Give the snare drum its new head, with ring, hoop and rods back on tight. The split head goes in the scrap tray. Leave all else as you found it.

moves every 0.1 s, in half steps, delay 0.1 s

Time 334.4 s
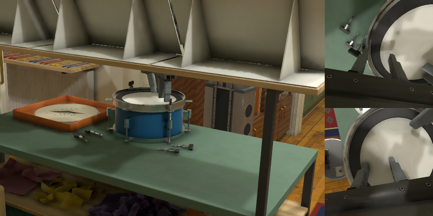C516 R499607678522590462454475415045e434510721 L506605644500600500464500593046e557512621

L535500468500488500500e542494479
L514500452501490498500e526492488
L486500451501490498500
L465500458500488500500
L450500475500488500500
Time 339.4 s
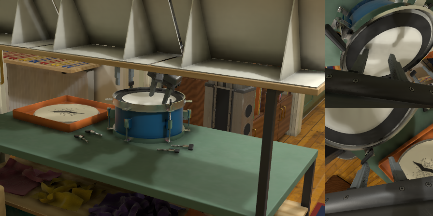C516 R467605699500600500414500449046e429499732 L499607652478590537418462543046e572525613

R525500457500514500500
R506500449500516500500
R479500458500516500500
R454500475500516500500
R447500504498514499500
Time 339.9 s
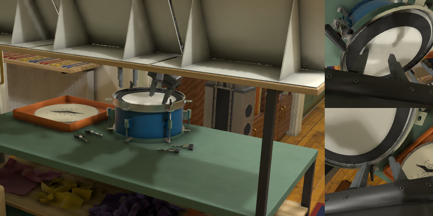C516 R468605689500600501408500462046e433500725 L499607652478590537418462543046e572525613

R453502532498514499500e472494539
R469502549500516500500e475492539
R488500556502516501500e478496534
R515498550502514501500
R538500534500514500500
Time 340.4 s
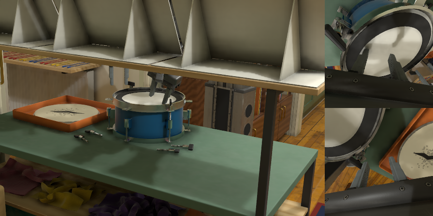C516 R460605699500600500403500476046e427500734 L499607652478590537418462543046e572525613

R550500508500514500500
R549500484500514500500
R531500463501516498500
R511500453501516498500
R484500454500514500500
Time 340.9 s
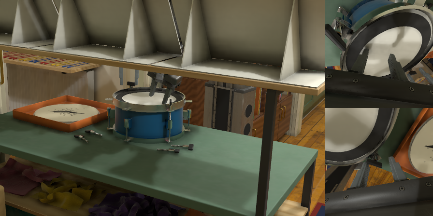C516 R470605697500600500400500490046e431500729 L499607652478590537418462543046e572525613

R461500468500514500500
R449500494498516499500
R449500520498516499500
R466500542500516500500
R489500555499516502500e481492533
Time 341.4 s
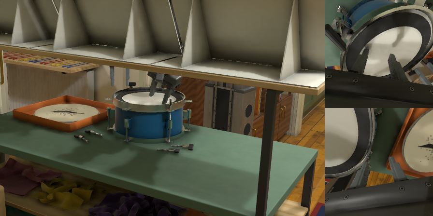C516 R461605694501600500400501504046e428501732 L499607652478590537418462543046e572525613

R513500554501514503500
R533500545502514501500 L501502503
R546500518501514498500 L501474503
R550502492501510498500 L504446498499496497500
R536500466500506500500 L522446466483480482500
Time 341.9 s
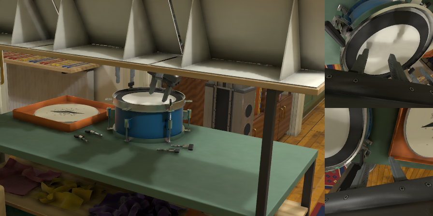C516 R467605704500600500402500518045e426501735 L499603652478590537418462542046e573524613

R517500451 L543464430466462464500
R490500449 L551490414457450460500
R477500459 L547510416456452465500e457444527
R499500494 L529536447472470477500e460472522
R527500524 L510550480487488491500
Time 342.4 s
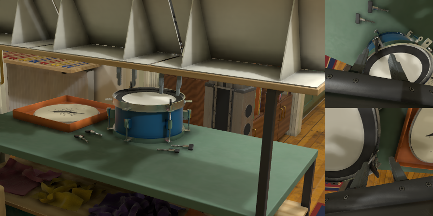C516 R468605693500600500402500520046e430502728 L510598634498600503401498515046e567509617

R529500526 L506538499
L506512499
L503502499
hold
hold
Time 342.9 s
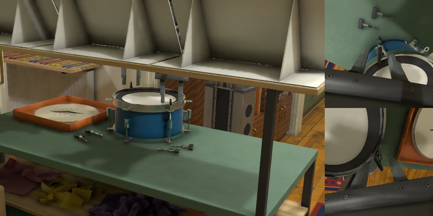C516 R472605697500600500402500520046e431501727 L511605633499600500401499513046e564510618

hold
R502500501500500500460 L500500500500500500460
R503500499500500500460 L501500498500500500460
R500500500500500500460 L500500500500500500460
R498500499500500500461 L500500500500500500463
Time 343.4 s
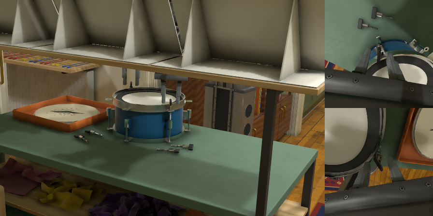C516 R472605697500600500402500520032e431502727 L510605633500600500401500513030e564511618

hold
hold
hold
hold
hold
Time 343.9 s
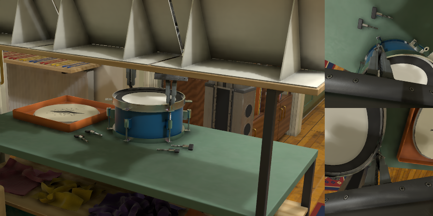C516 R472605697500600500402500520006e431502727 L510605633500600500401500513006e564511618

hold
R499500502500522500500e503494499 L500500500500522500500
R499500502500564500500 L500500500500564500500
R499500502502594501500 L500500500500594500500
R499500502502602501500 L499500502500602500500e493480507
R499500502500604500500 L499500502500604500500
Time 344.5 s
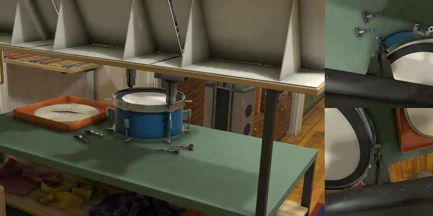C516 R472605697500600500423500564006e431502727 L510605633500600500419500559006e563509618

R499500502500602500500e496504502 L499500502500602500500
R499500502500596500500 L499500502500596500500
R499500502500588500500 L499500502500588500500
R499500502500566500500 L501500503500566500500
R498500499500534500500 L501500503500534500500
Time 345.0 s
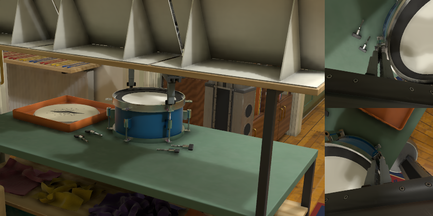C516 R472605697500600500496500600008e430504728 L510605633500600500489500599008e562504620

R498500499500514500500 L501500503500514500500
hold
hold
R498500499500506500521 L501500503500506500521
hold
hold
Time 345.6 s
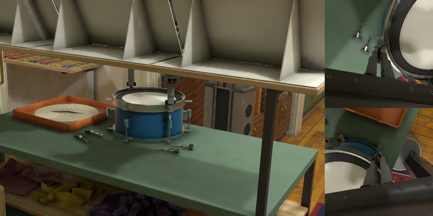C516 R472605697500600500504500600012e430505728 L510605633500600500497500600009e561504620

hold
hold
hold
hold
hold
R500476500500500500520 L500476500500500500520
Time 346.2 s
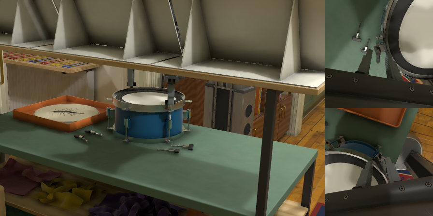C516 R472605697500600500506500600030e430505728 L510605633500600500499500600030e561504620

R497454498 L501454498502494501500e514464504
R478452486494508494500 L509450497503464509500
R458462473490516486500e464484560 L517460492505430515500
R445476460489520481500e458500566 L519474489510416518500
R439486451485522479500 L518488487514414519500
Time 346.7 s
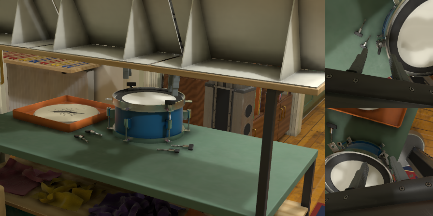C516 R467596694505600496512503599050e426499736 L512595632494600501473497596050e570498618

R436494447486524477500 L518496487518414516500
R436498447487524475500 L518498487520414517500
R441508451487522475500 L519500489522414517500e575526479
R449518453488522478500 L519502489525416516500e569526485
R457534456490520479500 L519512489529418514500e571536486
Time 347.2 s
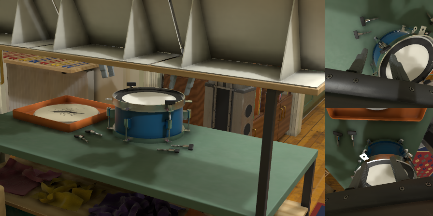C516 R451594680524595482534509593050e417507749 L517593629474597505414475545050e590505611

R468550458491516480500 L519524489532420513500e570550488
R477562459492514483500 L519542489536420514500e570560490
R483570460494514484500 L520560487538420515500e564570496
R486574463495514482500 L520578487541422514500e565580499
R486572463495514482500 L519586489544424514500
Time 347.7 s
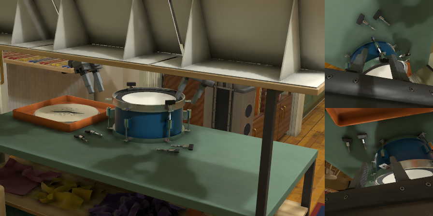C516 R442608669537588470550508586050e415522748 L522603626457590507415462464050e609519608

R486572463495514482500 L519588489546426513500
R486572463495512482500 L521590490551428514500
R486572463496512483500 L522590488553430513500
R488568464495512485500 L519584489550436511500
R493542477497508491500 L512550493531460508500e519536512
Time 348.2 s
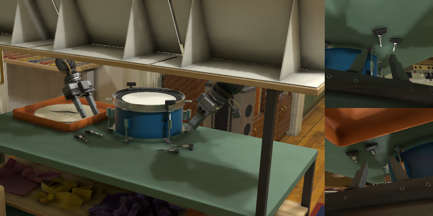C516 R438628658548579462561502579050e420542740 L528627623441580511466487407050e624542612

Le505510503
L499498502
hold
hold
hold
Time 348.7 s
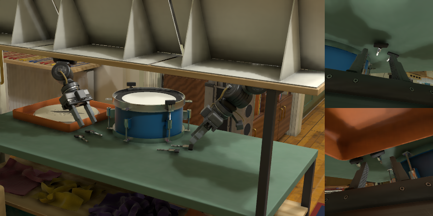C516 R437633656550577459564500577050e423548738 L529633622436576510484500401050e627547614

R501500498 L500502500
R501500498 L498502499
hold
hold
hold
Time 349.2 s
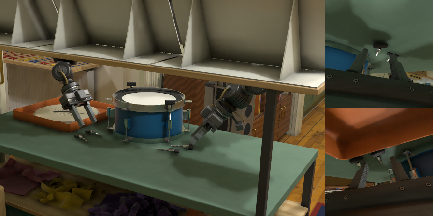C516 R437633655549577459564500577050e423548738 L529633621436576510483499401050e626547613

R507520497 L494518501
R512536493 L486536503
R509534494 L489534502
R502520497 L496518500
L500508500
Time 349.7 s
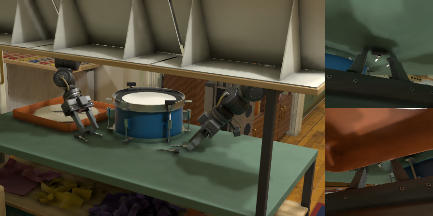C516 R438639654550577459564500577050e426552735 L527639621436577510483500401050e623550614

L500502500500500500500
hold
hold
R498502499500500500460 L500500500500500500460
R498502499500500500460 L500500500500500500460
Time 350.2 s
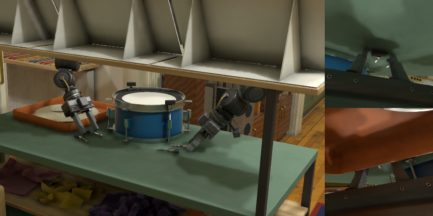C516 R439640654550577459564500577050e426552735 L527640622436576511483500401050e623551614

R500502500500500500460 L500500500500500500460
L500500500500500500461
R500502500500502500464
hold
R500502500500500500500
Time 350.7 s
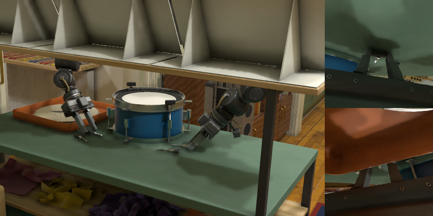C516 R439640654549577459564500577035e426552735 L527640622436576511483500401035e623551614

hold
hold
R500476500 L498476499
R499454497496500502500 L506452499497506498500
R496448476471496505500 L535438494486530489500
R496454455446492510500e477510547 L566436490474556481500
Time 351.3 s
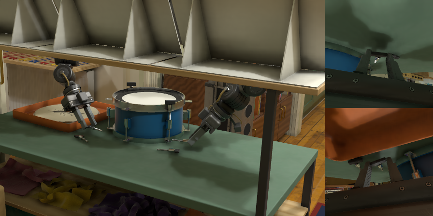C516 R438634653549576456564504577035e424549737 L529633621438578512479498402035e625548613

R494452446438490515500e484518544 L580434487471572479500
R495446449440490519500e487516535 L576436492474576481500
R496436457451486521500 L556436512479578489500
R498424466460484525500 L531434537483580496500e485440493
R501418469467482529500 L503432562487580506500
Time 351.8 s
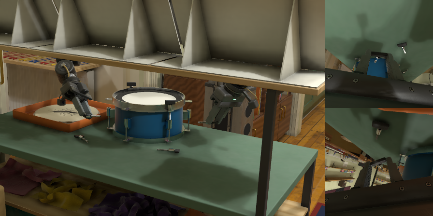C516 R437619640545554429550551570035e420551746 L546615621462589525422483439035e629529612

R501416472471480531500 L481428581490582512500
R506420480472480532500 L473428590493584519500
R514428490474480533500 L472428591496582521500
R531438508475478539500 L472428591498580525500e450460496
R546450525477476547500 L472430589498578529500
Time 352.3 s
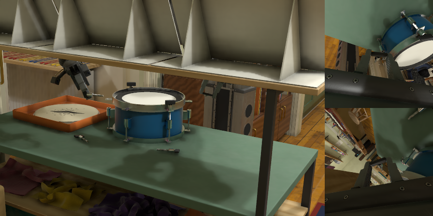C516 R439598635543548424517579559035e416540748 L541596643474587542406467510035e620518610

R557458537478476550500e484440528 L463434588504574538500
R563462543479474551500 L452442583510566547500
R561464542481474552500 L435458572519552560500
R562464540481472552500 L416468567527540572500
R562464540482472550500 L408474562532530580500e488580492
